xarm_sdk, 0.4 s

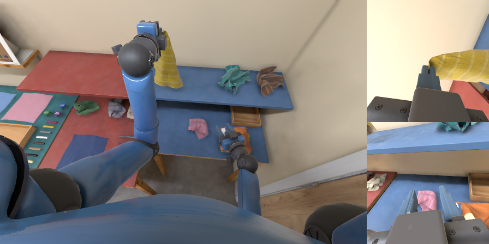R 488 -145 1084, 88 33 -34, 35 -94 0, 45. L 606 149 1467, 97 0 -25, -25 0 -97, 2. Base. Camera 98 7 1754, 51 6 -86, 11 -99 0
right.set_servo_cartesian([487.8, -144.7, 1083.9, -179.3, -70.1, 19.7])
right.set_gripper_position(405)
left.set_servo_cartesian([606.2, 149.3, 1467.2, -104.2, 0.0, -89.8])
left.set_gripper_position(17)
base.move(0.0, 0.0, 0.0)

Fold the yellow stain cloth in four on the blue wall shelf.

right.set_servo_cartesian([487.7, -144.7, 1084.0, -178.9, -70.0, 19.2])
left.set_servo_cartesian([606.2, 149.3, 1467.3, -104.2, 0.1, -89.8])
left.set_gripper_position(0)
base.move(-0.1, 0.0, 0.0)
